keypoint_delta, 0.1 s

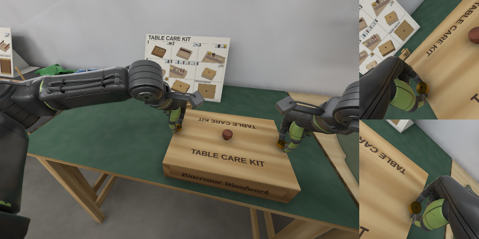R 299 327 301, 0 100 -1, 23 1 97, 13, tips 13 27 125, 15 65 125, 7 45 69, -10 42 62, -22 41 55. L -8 325 373, 0 100 1, -43 1 -90, 11, tips 15 -29 124, 15 -65 125, 7 -45 63, -10 -43 56, -22 -42 51. Base. Camera 416, 0 63 78, 100 0 0

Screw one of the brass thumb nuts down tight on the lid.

R500500500498500495501500507t501496500i501504500m500500500r500500500l500500500 L500501500504500510495500490t500489497i502511497m500500500r500500500l501500500 B500500500
